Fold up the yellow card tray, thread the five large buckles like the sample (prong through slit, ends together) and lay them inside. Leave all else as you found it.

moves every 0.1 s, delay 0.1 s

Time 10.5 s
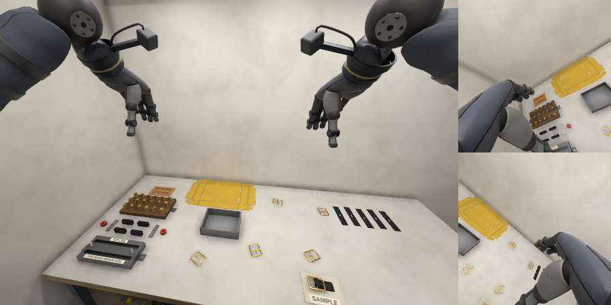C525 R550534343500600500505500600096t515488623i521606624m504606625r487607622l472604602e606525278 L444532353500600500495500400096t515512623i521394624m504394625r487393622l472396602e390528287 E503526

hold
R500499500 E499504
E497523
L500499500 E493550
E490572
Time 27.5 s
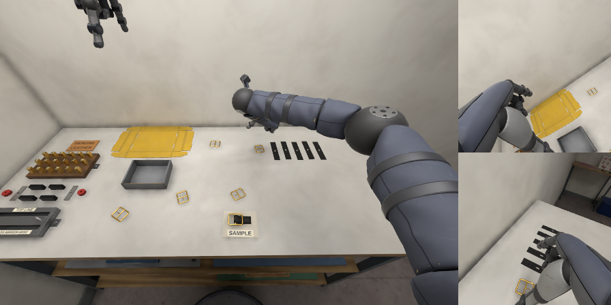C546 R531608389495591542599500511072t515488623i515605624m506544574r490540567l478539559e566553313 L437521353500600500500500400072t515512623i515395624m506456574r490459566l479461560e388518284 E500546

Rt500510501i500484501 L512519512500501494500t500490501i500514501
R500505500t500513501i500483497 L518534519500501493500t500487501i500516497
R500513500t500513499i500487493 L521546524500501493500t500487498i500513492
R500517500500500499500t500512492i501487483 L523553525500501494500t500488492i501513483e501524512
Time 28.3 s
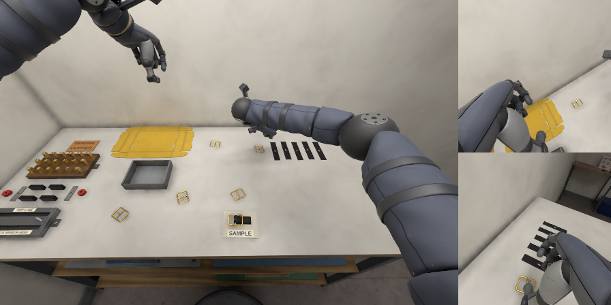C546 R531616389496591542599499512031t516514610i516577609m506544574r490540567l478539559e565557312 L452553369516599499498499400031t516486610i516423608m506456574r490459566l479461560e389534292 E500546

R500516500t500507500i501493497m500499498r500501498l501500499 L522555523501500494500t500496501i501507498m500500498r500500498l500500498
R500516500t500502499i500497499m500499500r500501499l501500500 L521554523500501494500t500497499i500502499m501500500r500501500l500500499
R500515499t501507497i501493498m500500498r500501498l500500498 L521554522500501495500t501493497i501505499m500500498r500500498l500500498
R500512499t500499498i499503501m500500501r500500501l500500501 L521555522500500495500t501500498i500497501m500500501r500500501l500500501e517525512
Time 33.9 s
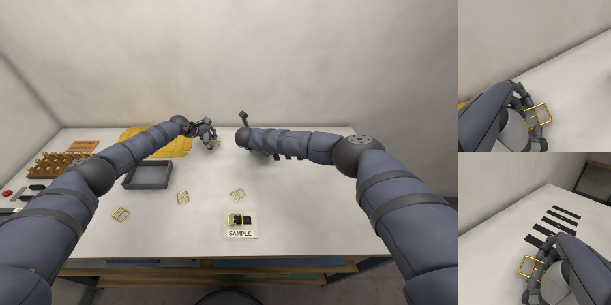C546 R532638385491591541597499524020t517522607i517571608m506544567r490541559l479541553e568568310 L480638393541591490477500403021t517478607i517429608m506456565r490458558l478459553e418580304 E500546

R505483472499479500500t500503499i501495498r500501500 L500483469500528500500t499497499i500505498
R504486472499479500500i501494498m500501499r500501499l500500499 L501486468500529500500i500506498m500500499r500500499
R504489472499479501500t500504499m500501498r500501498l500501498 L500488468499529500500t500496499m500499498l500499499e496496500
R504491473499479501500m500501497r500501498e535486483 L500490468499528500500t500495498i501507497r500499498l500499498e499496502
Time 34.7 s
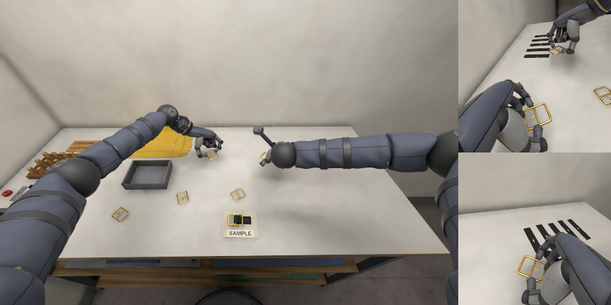C546 R534627361468591528565499576021t517522607i517571608m506545565r490543557l478541552e602555298 L480627365521591464413501451021t517478607i517430608m506455563r490457557l478458551e412579303 E500546

R504501474500479500500m500500501l500500501 L501500468499528500500
R504503474500479501500 L501503468499528500500
R504505473500479501500e522495477 L501504468500528500500
R503506473500479500500t500502499 L502507467500528500500
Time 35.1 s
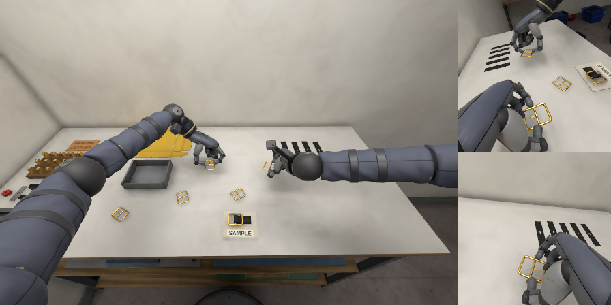C546 R536628349461591516538500593021t516522607i517571608m506544566r490542559l478541554e613553288 L479627351504591458400500491021t517478607i517430608m506455563r490457557l478458551e415580304 E500546

R503508474499479500500 L501509467499528501500
R503511474499479500500 L501511467499528501500e509502502
R503513474500479500500 L501513467500528500500e507503501
R504515473500479500500e512504482 L500515467500528500500e507506499
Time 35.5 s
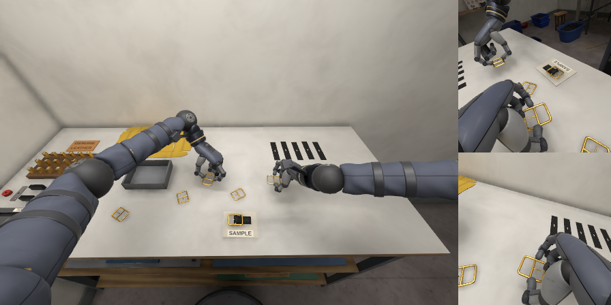C546 R537631337458591503507500600021t516522607i517571608m506544566r490542559l478541554e621552279 L479631337486591460406500533021t517478607i517430608m506455563r490457557l478458551e419581305 E500546

R504517473499479500500e510506485 L501517466500528500500i501506498m500500499r500500499e509508499
R503517477499482501500m500500501e506504490 L501516470500524500500t500497499i501504499
R502514483500486501500e503502495 L500514477499519500500t500498499m500501502r500500501l501501501
R501510489500491500500e501502498 L499511486499512500500r500501502l501501502
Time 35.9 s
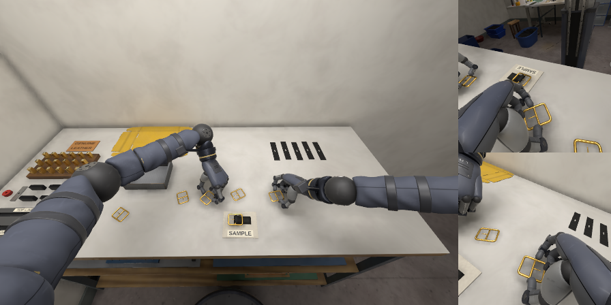C546 R538639326459591490477500597021t516522607i517571608m506544567r490542559l478541554e624554273 L479638323472591470427500568022t517478607i517430608m506455563r490457556l478458551e421584304 E500546

R500507495 L500507494500505500500m500501503r500501502
R499504499500499500500 L500504499r500501502
R499503500 L500502500m500500502l500500501
L500501500
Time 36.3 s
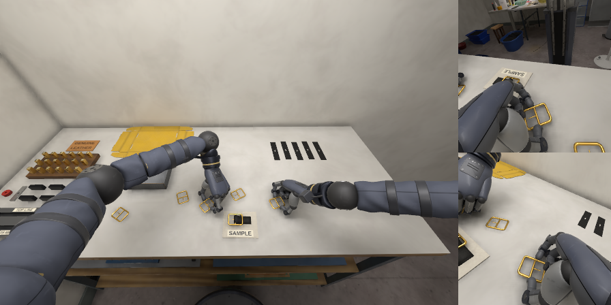C546 R539642322460591487469500595021t516522607i517571608m506544567r490542559l478541554e625555273 L479642320468591473435500576021t517478607i517430608m506456566r490458558l479459553e423586304 E500546

hold
R500500500
L500500500
hold
Rt500501499i500498499 Lt500499499i500502499
R500499500t499500500i500499500 Lt499500500i500501500
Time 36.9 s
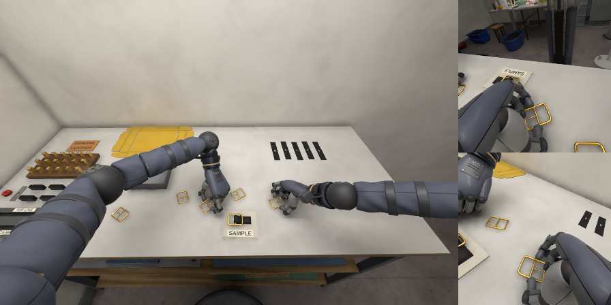C546 R539642322460591487469500595021t516522607i517571608m506544567r490542559l478541554e625555273 L479642320468591472434500575021t517478607i517430608m506456567r490459559l478459554e423586304 E500546

Rt500498500i500502500 L500499500t500502500i500498500
Rt500497500i500503500 Lt500503500i500497500
Rt500496500i500505500 Lt500504500i500495500
Ri499504500m500499503r500499503l500500502 Li499496500m500501503r500500502l500501502
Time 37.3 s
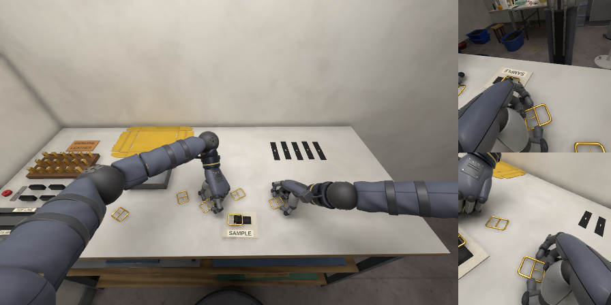C546 R539642322460591487469500595024t516519607i517573608m506544567r490542559l478541554e625555273 L479642320468591472434500575025t517481607i517427608m506456567r490459559l478459554e423586304 E500546

Rm500499505r500498503l500500503 Lm500501505l501502503
Rm500500505r500498503 Lm500500505
R500498500i500500499m500500504r500499503 L500498500m500500504r500500502l501501503
R500495499l500500502 L500495499l500500502
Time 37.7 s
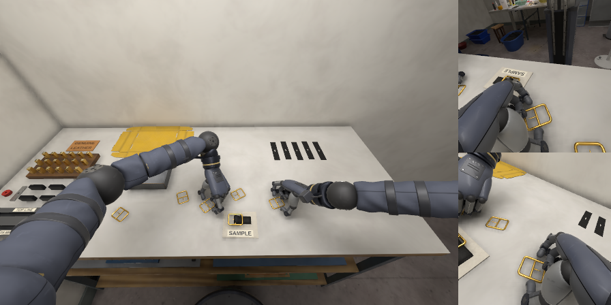C546 R539642322460591487469500595028t516517607i516576608m506544572r490539563l478541557e625555273 L479642320468591472434500575028t517483607i516424608m506456572r490459561l479461556e423586304 E500546

R500490499 L500490499r500500502
R500484500r500501501 L499484500r500500502l500500501
R500479500r500501502l501499502e504491493 L500479500l500500501
R499475500e506493489 L500475500r500500502l500500501e498494502
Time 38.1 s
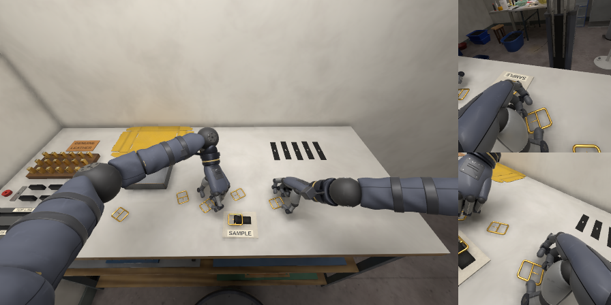C546 R539637322460591487469500595027t516517607i516576607m506543574r490540565l478541558e625552272 L479636320468591473434500576028t517483607i516424608m506457574r490459564l479461558e422585304 E500546

R500474500r500500501l501499500e506494489 L500473500r500501501e495489503
R499474499l500499500e505494490 L500475500e495484505
R499481499e504496492 L500482500r500501501e496485505
Re501500497 L500492499
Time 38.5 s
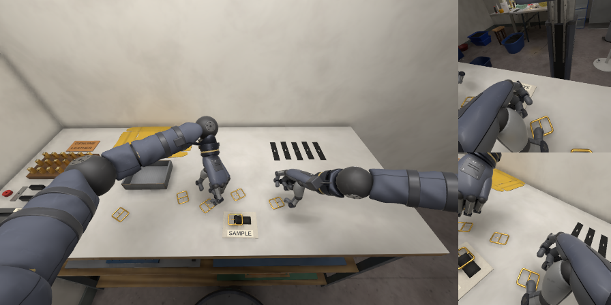C546 R538626322460591487469500595027t516517607i516576607m506543574r490540566l479539559e628550267 L479626320468591473434500575028t517483607i516424608m506457574r490460565l479461559e420580305 E500546

hold
hold
hold
L500500500t503498501i500497501m500500502
Lt525485503i500482507m499501515r499501505l500500502
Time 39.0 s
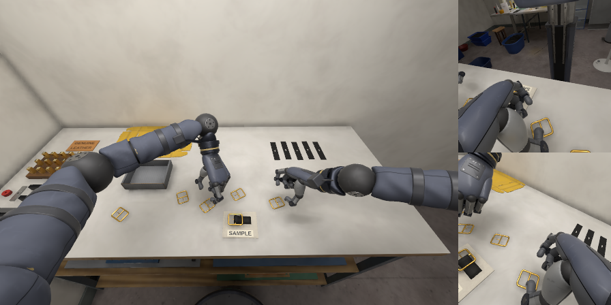C546 R539625322460591487469500595027t516517607i516576607m506543574r490540566l478539560e628549266 L479624319468591472434500575028t517483607i516424608m506457574r491460566l479461559e419577306 E500546

Lt545465497i502458504m498472545r498491535l500500514
Lt547447483i505444490m498419543r494448553l493477540
Lt524439470i508460487m499399513r493404529l483435536
R500499500 Lt496447469i509477485m500426485r495413499l479424511
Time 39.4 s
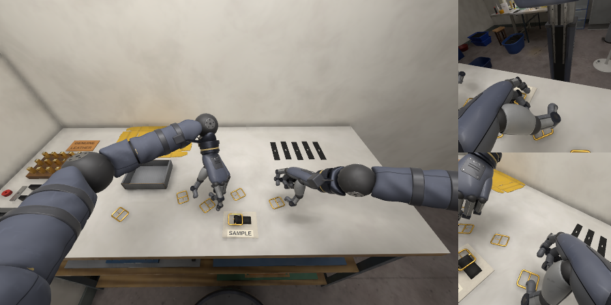C546 R539625322460591487469500595027t516517607i516576607m506543574r490540566l478539560e628549266 L479624320468591472434500575033t562451605i518381612m504426622r488448605l479460579e419577306 E500546

Lt487467478i506491492r498453482l487445488
Lt488485491i503495495m500490491l497479487
Lt493495498m500494494r499491491l501492493
L498498501500497500500t495498501m500495495l501494494
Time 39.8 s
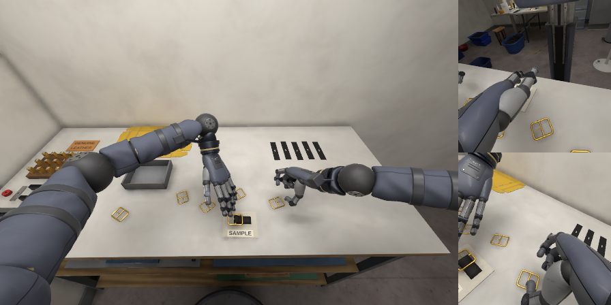C546 R539625322460591487469500595027t516517607i516576607m506543574r490540566l478539560e628549266 L479624320468591472434500575029t561398573i526357597m504352607r483362604l459383591e419578306 E500546

L495495503502491499500l501496496
R500500500 L488492509504483498500l500498498
L478491516505476497500
L470492522506472497500t501500500
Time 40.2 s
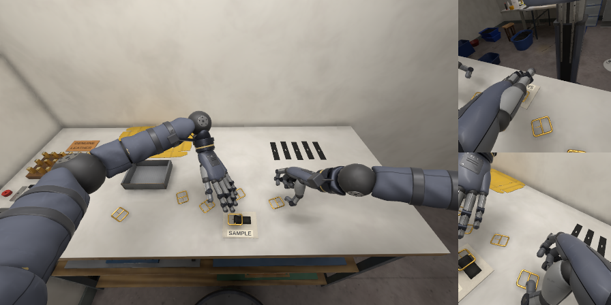C546 R538625322460591487469500595027t516517607i516576607m506543574r490540566l478539560e628549266 L476623321473592471425499566029t556396574i527357597m504347602r482355598l460377585e413577304 E500546

L465494525506471498500
L463495527507471499500e461491479
L462496528507471500500t499500500
L461497529507471501500
